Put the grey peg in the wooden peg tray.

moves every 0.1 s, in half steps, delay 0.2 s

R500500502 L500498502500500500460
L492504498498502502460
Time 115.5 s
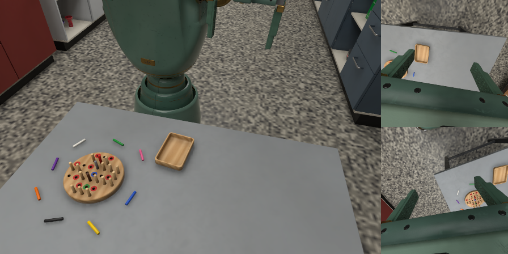C543 R439553414500600500593500464110e377509452 L523560377500600499594500465110e570504433

L480510491496504504460
R500498500 L461520479492508506460
L439530470486514510462
L423538463483518515500
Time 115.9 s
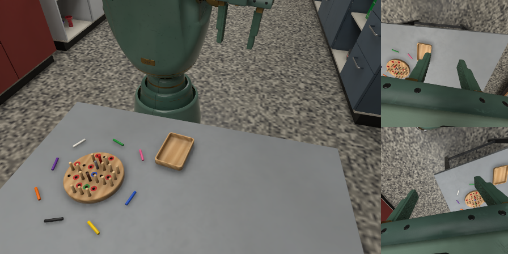C543 R439553414500600500593500464110e377509452 L518562374497600496592501462030e569504430

L414542459481518517500
L410544457479518517500
L410542457479520519500
L410542457479520519500
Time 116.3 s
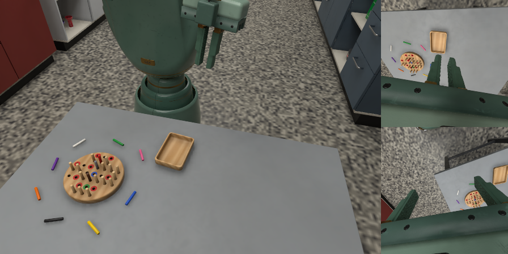C543 R439553414500600500593501464110e377509452 L497573364484597483585505447014e564508420

L410542457479520519500
L408542457479520519500
L408542457479520519500
L408542457479520519500e458538449
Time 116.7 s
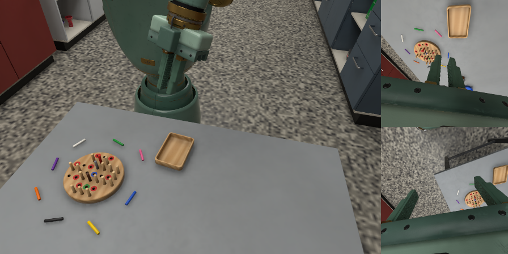C543 R439553414500600500593501464110e377509452 L480581356471592474577506436014e555512409

L408542457479520519500e464554447
L410544459479520517500e466568447
L413546461479520517500e462566453
L423552463481520519500e463560461
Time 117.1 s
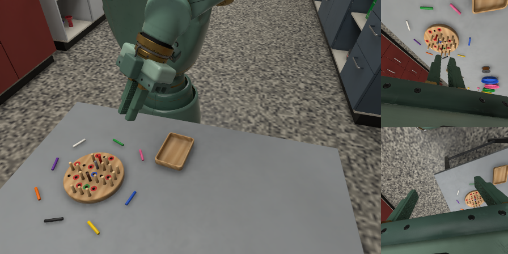C543 R439553414500600500593501464110e377509452 L461591347456583467565505424014e546523398

Re498500500 L433556470481518519500e463556467
L453552480483514515500e473548477
L476540491488510510500e490538486
L490524496494506506500
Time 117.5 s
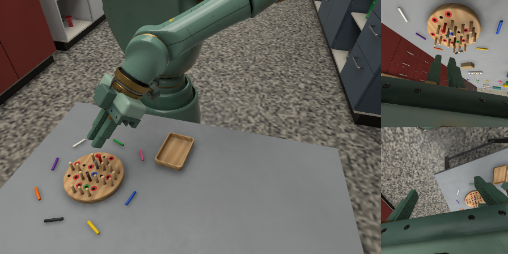C543 R438553414500600500593500464110e377509452 L446603340443573463555501416014e538535391

L498508498
hold
hold
L500500500
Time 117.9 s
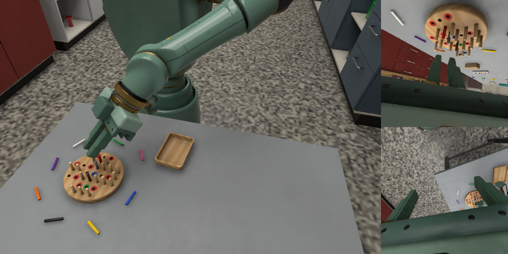C543 R438553414500600500593500464110e377509452 L445606340440571463552500415014e538538390

L500510500
L498520498
L498526498
L500528500
L502526502498498500500
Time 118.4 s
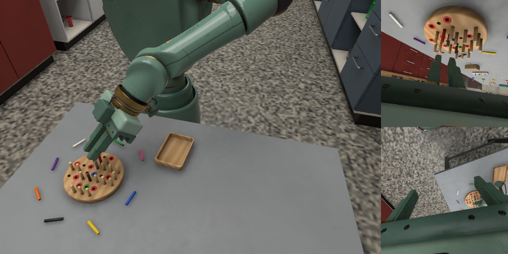C543 R438553414500600500593500464110e377509452 L445609339440571463552500415014e537540389

L502518502
L500510502500500500500
L500502500
hold
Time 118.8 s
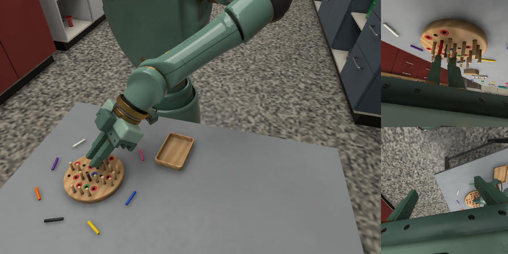C543 R438553414500600500593500464110e377509452 L445615340440571462553500415014e536542388

L500498500500500500486
hold
L500498502
hold
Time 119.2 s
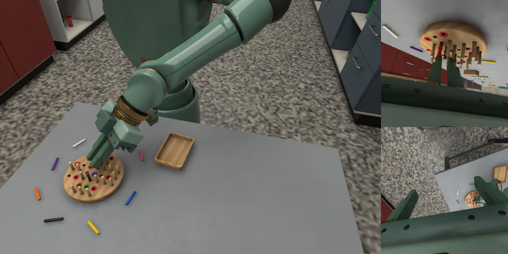C543 R438553414500600500593500464110e377509452 L445615339440571463553500415004e536542388

hold
L500490500
L500478500
L500464502
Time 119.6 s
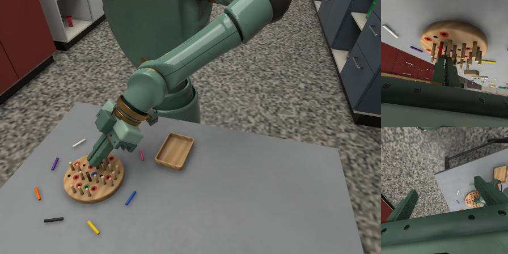C543 R438553414500600500593500464110e377509452 L445615339440571463553500415004e536542389

L500454502
L500458502
L500468502
L500482500
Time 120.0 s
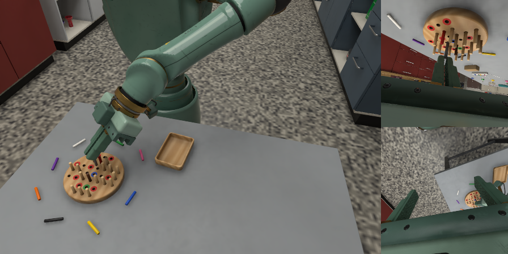C543 R438553414500600500593500464110e377509452 L445607339440571463553500415004e537536390

Le504504500
hold
L500498502
hold
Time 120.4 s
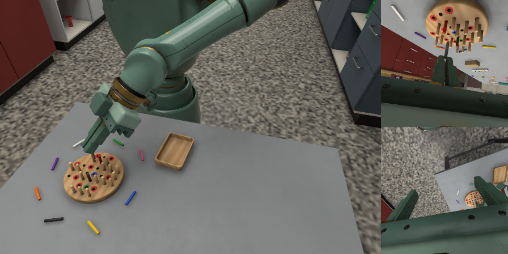C543 R438553414500600500593500464110e377509452 L445604339440571463553500415004e537536390

L502498502
L514502506504500494500
L528504511508500488500
L545504516511500482500
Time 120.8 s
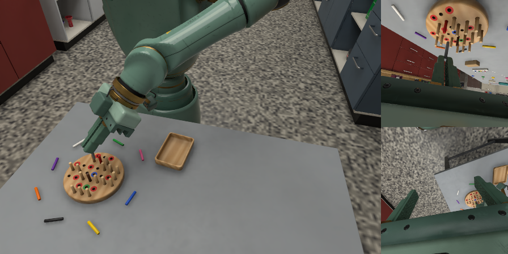C543 R438553414500600500593500464110e377509452 L445604340440571463553500415004e538535391

L557506522515500475500
L565508524519500471500
L567506524519500469500
L569506526519500469500
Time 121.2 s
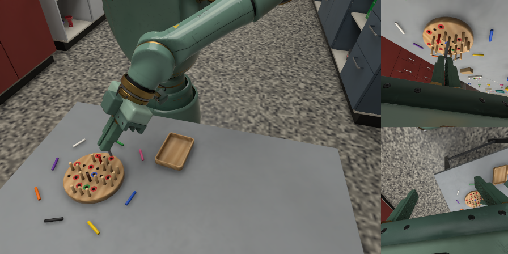C543 R439553414500600500593500464110e377509452 L456605343452582470553500415004e542532392

L567508526519500469500
L569508524519500469500
L569512524519500469500e502492504
L565518524519500469500e498498500
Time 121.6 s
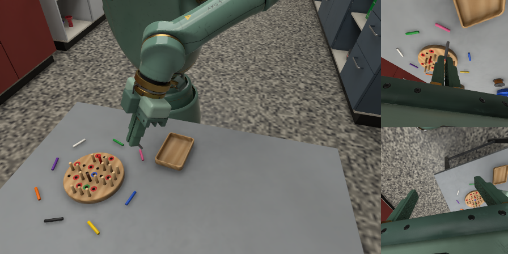C543 R438553414500600500593500464110e377509452 L470607348471594482553500415004e544529394

L561526522517500469500e494510494
L547532518515500473500e492518490
L532536513513500480500e488520488
L518530507508500488500
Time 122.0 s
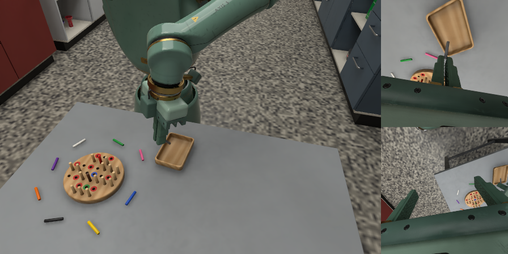C543 R439553414500600500593500464110e377509452 L484612353492600495553500415004e544531394

L510524504
L502512502500500498500
hold
hold
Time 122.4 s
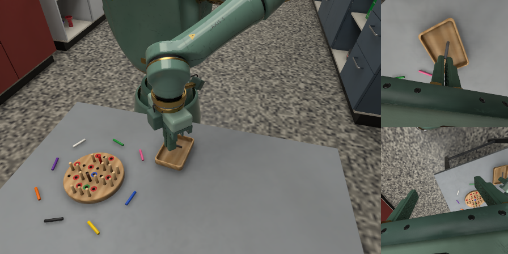C543 R438553414500600500593500464110e377509452 L487618354500600500553500415004e542533392

hold
hold
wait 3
L500498500500500500518
hold
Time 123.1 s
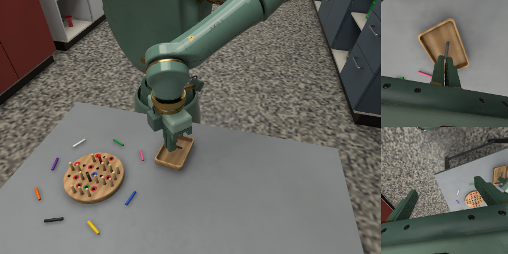C543 R438553414500600500593500464110e377509452 L487618354500600500553500415004e541533392

L500498502
hold
L500492502
L500478500
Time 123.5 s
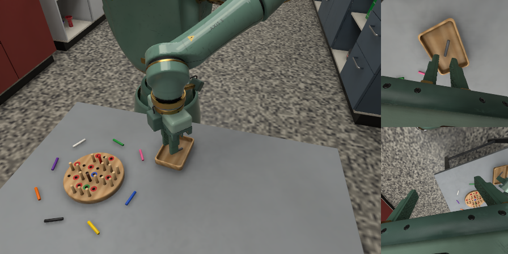C543 R438553414500600500593500464110e377509452 L487618354500600500553500415022e541533392

L500458500
L500436502e514482511
L500420502500500500540e518482513
L502416500500500500540e514478513
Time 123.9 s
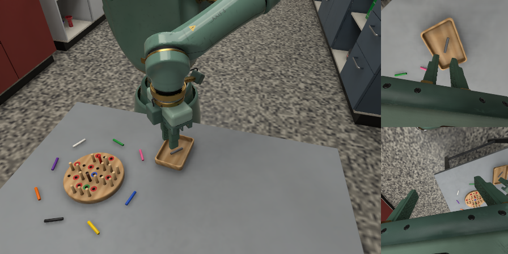C543 R438553414500600500593500464110e377509452 L487609354500600500553500415022e543529394

L502428500500500500540e506484508
L500450502500500500540e506492506
L500474500500500500539e502498502
hold
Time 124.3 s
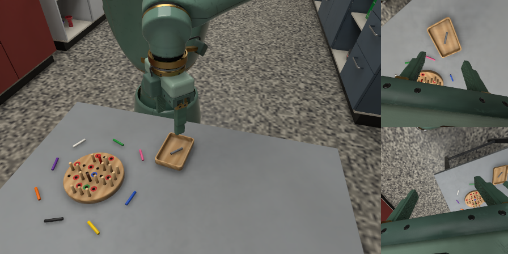C543 R439553415500600500593500464110e377509452 L487594354500600500553500415101e546526396

L502496502
hold
L500498502
hold
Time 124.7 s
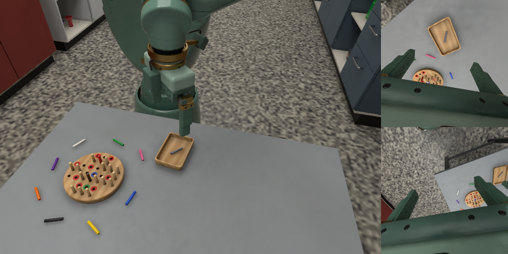C543 R438553414500600500593500464110e377509452 L487593354500600499553500415110e546526396

hold
hold
hold
hold
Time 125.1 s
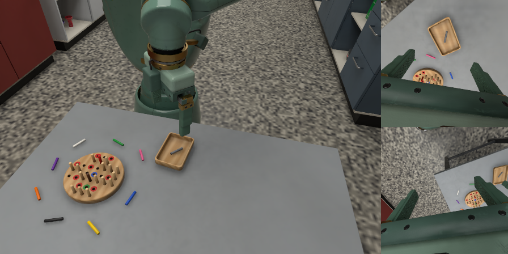C543 R438553414500600500593500464110e377509452 L487593354500600500553500415110e546526396

hold
hold
hold
hold
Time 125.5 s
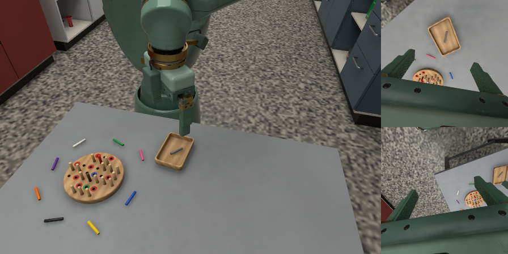C543 R438553414500600500593500464110e377509452 L487593354500600500553500415110e546526396

done
